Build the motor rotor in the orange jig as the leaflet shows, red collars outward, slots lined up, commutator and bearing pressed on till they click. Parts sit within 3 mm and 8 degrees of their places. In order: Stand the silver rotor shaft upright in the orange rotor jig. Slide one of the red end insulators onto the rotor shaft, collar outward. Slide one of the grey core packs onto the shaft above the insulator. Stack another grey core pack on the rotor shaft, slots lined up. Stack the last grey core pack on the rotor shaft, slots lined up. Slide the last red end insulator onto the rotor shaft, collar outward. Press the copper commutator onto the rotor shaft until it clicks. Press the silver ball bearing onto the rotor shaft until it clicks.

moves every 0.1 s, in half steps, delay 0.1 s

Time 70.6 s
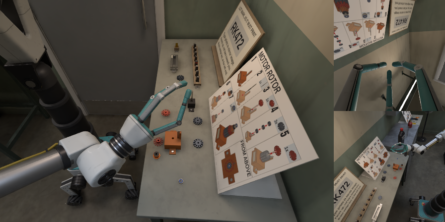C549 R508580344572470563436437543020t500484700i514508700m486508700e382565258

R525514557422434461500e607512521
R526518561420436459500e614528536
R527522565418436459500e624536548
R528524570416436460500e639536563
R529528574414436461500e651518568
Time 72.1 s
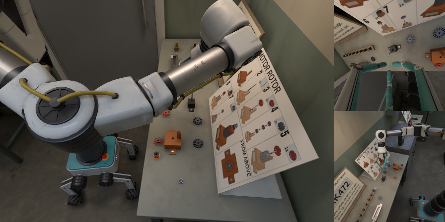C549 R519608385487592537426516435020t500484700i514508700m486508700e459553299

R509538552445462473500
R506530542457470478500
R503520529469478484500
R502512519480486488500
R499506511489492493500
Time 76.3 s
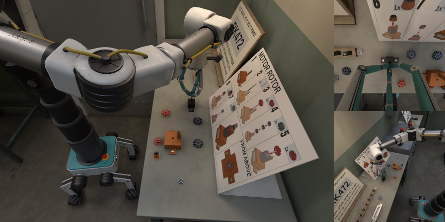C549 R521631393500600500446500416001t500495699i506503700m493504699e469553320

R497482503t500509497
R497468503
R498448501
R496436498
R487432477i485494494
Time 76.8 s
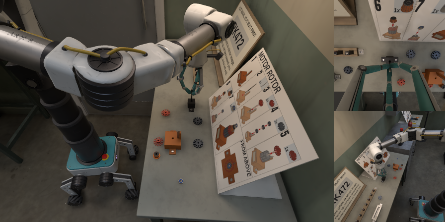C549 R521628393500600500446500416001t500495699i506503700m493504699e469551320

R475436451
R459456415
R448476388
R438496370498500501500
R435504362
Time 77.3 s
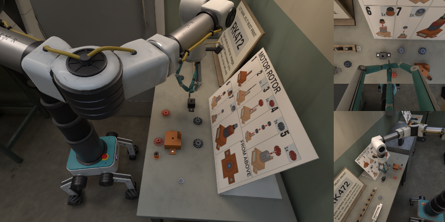C549 R517618382501600500446501416001t500495699i506503700m493504699e466547308

R433506361i484494494
R436506364
R440506376
R449506392
R461508423
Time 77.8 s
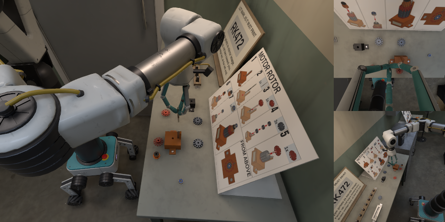C549 R505619355500600500446500416000t500495699i506504700m492504699e451546285

R474512452
R485510476
Rt500508497i485493493m516494493
R496502498
hold
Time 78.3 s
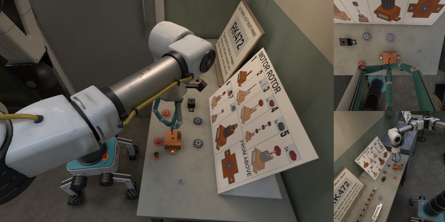C549 R500621345500600500446500416001t500495699i505504700m492503699e443545277

hold
R498498501
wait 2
R501504502497500503500
R504510505494500505500
R505516503491500505500m517494493
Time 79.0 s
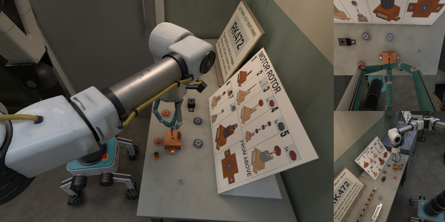C549 R500622344500600500446499416001t500495699i505504699m492504699e443545277

R504516505
R503516503494500502500
R500514503
R500516503
R498518501
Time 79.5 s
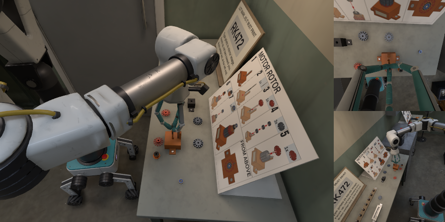C549 R501625344497600495446494416001t500495699i505504699m493504699e446547280

R498520501
R496518501
R497512503
hold
hold
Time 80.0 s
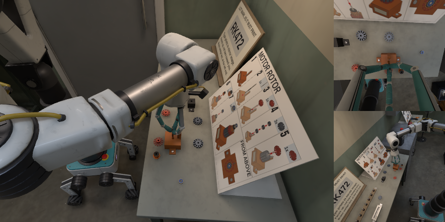C549 R501629344497600495447494416000t500495699i505504699m493504699e446548281

Rt499507498m518495493
hold
hold
R498496501t500504499i492496497m509497497
R498494501t500500499i499500500m500499500
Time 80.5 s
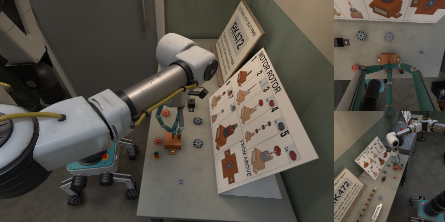C549 R501629344497600495446494416001t500495699i506504699m493504699e446548281

R498490501t500499500i501500500m499500500
R498484501t500498500i501501500m499501500
R497472503t500498500i502501500m499501500
R497460505502502499500t500497500m498501500
R492444522502506499500t500491500i507504500m493504500
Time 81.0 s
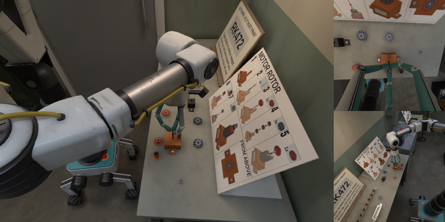C549 R501627344497600495447494416005t500493699i508505700m491505700e446548280

R488434546503508497500t500486501i511506500m489507500e512480508
R480450580503510497500t500482501i515508500m486509500e527486524
R475478608503510497500t500485501i513507500m488507500
R470516625503510497500t500491500
R473540628503510497500
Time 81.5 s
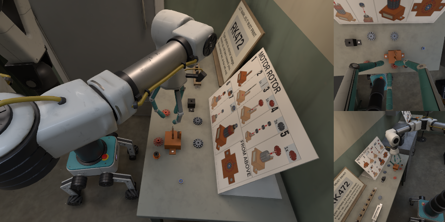C549 R499618352498600497443497418038t500475700i521513700m478513700e450545283

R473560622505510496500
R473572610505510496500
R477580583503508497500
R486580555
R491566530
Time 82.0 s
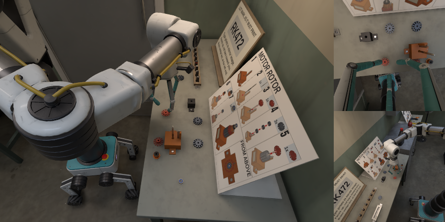C549 R494629376500600499437499422050t500469700i527516700m472516700e458553296

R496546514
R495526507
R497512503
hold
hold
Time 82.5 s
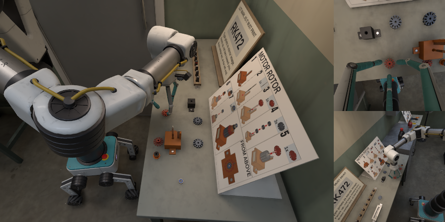C549 R493639380500600500436500423050t500469700i527516700m472516700e458557299

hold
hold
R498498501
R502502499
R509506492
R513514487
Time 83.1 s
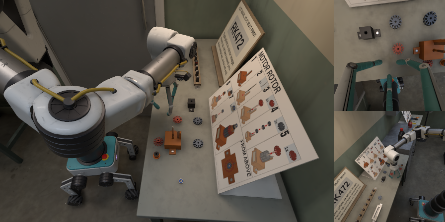C549 R493639380500600500436500423050t500469700i527516700m472516700e458557299

R513522487
R509526492
R505524496
R503518500
hold
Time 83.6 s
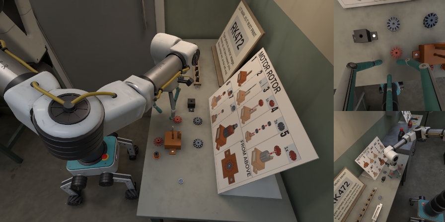C549 R496643378500600500436500423050t500469700i527516700m472516700e457559299

hold
hold
hold
Rt500503500i497498500m503498500
Rt500506500i495497500m505497500
hold
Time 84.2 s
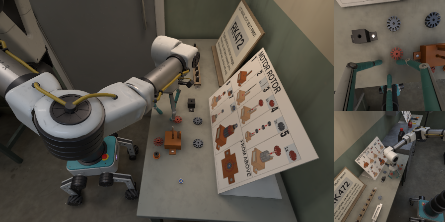C549 R496645378500600500436500423049t500469700i526515700m473516700e457559299

Rt500506500i495497500m505497500
Rt500506500i495497500m505497500
Rt500506500i495497500m505497500
Rt500506500i495497500m505497500
Rt500506500i495497500m505497500
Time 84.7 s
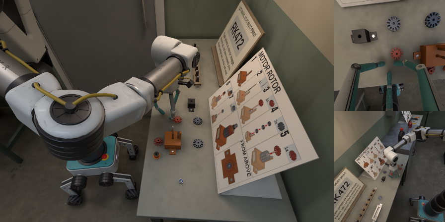C549 R496645378500600500436500423029t500480700i518511700m481511700e457559299

Rt500506500i495497500m505497500
Rt500506500i495497500m505497500
Rt500506500i495497500m505497500
Rt500506500i495497500m505497500
Rt500506500i495497500m505497500
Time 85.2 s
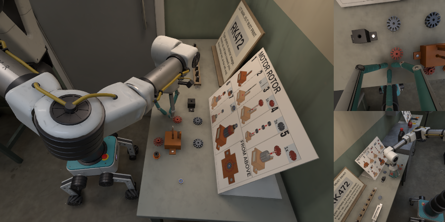C549 R496645378500600500436500423011t500490700i510506700m489506700e457559299

Rt500506500i495497500m505497500
Ri495497500m505497500
Rt500503499i497498499m503498499
Rt500507498i492495497m507496497
Rm507496497
Rt500507498
Ri493495497
Rt500506498
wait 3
Rt500505497i494496497
hold
Ri493496497
R497496503t500502499i496497498m504498498
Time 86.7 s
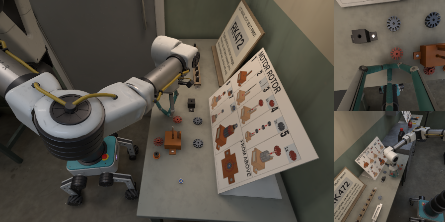C549 R496645378500600500436500423000t500496700i505504700m495504700e457559299

R497494503t500489500i508504499m492504499
R498490501t500474501i521512500m480511500
R498486501t500471500i524514500m476514500
R497480500m483510500
R496476501t500494500i507504500
R497474503m498501500
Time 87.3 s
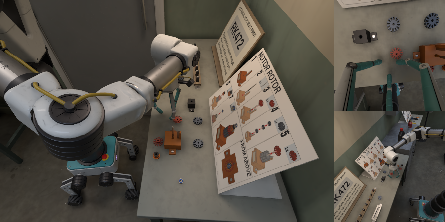C549 R496644378500600500436500423053t500466699i528517700m472516700e457559299

R497476503t500501500
R498482501
R498486501
hold
hold
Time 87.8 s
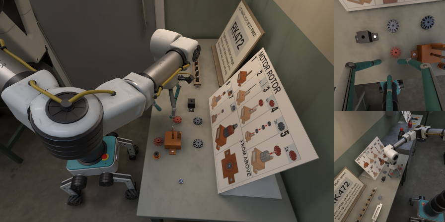C549 R496640377500600500436500423056t500466700i530518700m470517699e457557298

hold
hold
R502488499t500501500i498498500m502499500
R508478494t500506499i492495498m507496499
R526466481500502500500t500502500i498498500m502499500
R542464469t500503499i496498499m503498499
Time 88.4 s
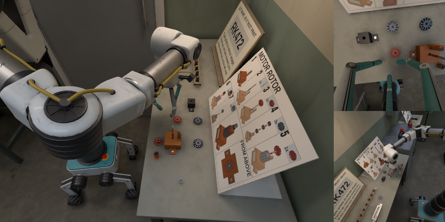C549 R497638377500600500436500423047t500470699i525515699m474515699e457557298

R548484464t500499501i503501501m498501501
R542508466i502501500
R529526476
R516526487
R506518495
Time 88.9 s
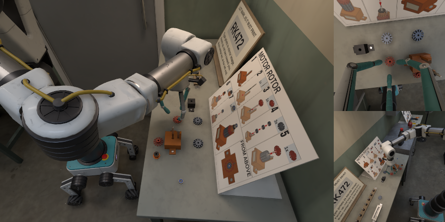C549 R504637371500600500436500423050t500469700i527515699m473516700e457555297

hold
hold
R498500501
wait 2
R497506503
R497512503500502500500
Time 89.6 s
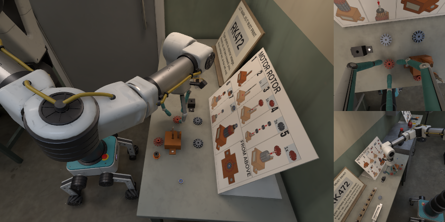C549 R506639370500600500436500423050t500469700i527515699m473516700e457556297

R497522503
R498526501
R498524501
R498518501
R500510503
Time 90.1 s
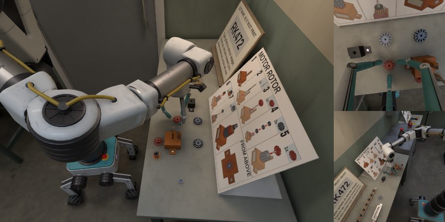C549 R505644370500600500435500424050t500469700i527515699m473516700e457558297

hold
hold
hold
hold
Rt500506499i496498500m505497499
hold
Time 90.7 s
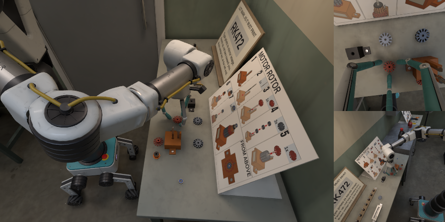C549 R506645370500600500435500424050t500469700i527515699m473516700e457558298

Rt500506500i496498500m505497500
Rt500504500i496498500m504498500
Rt500504500i496498500m504498500
Rt500505500i496498500m504497500
Ri496498500m504497500
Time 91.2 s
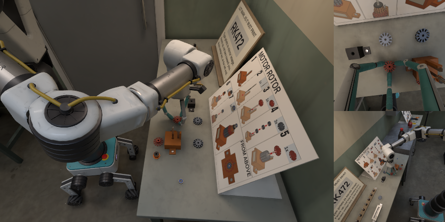C549 R506645370500600500435500424033t500478699i520512699m480512699e457558298

Rt500501500i499499500m501499500
Rt500504498i494496498m506496498
Rt500507498i492495497m509495497
Rt500506498m508495497
Rt500505499i492496498m508495498
Rt500506498i491495497m509495497
Rt500508498i489494497m511494497
Ri488493496m512493496
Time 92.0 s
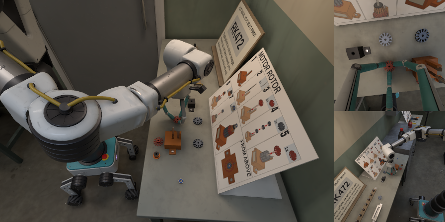C549 R506645370500600500435500424025t500482698i517510698m483510699e457558298

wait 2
R497488503
R497470503
R498438501500498500500
R498408501500496500500
R498380501500494500500
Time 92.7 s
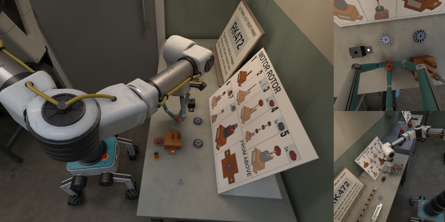C549 R506640370500600500435500424025t500482698i517509698m483509699e457557297

R496368498500490500500
R487372477500488500500
R477388452500488500500
R464424418498488501500
R455460394498488501500e432466411
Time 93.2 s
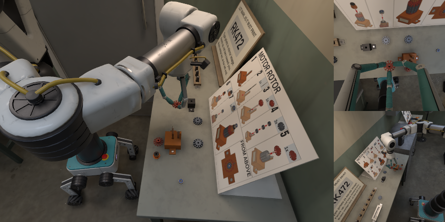C549 R505619368500600500440501420025t500482698i517509698m483509699e456548293

R456486392498490501500e425476411
R459498399500492500500
R468500426500494500500
R478500451
R487498474498496501500
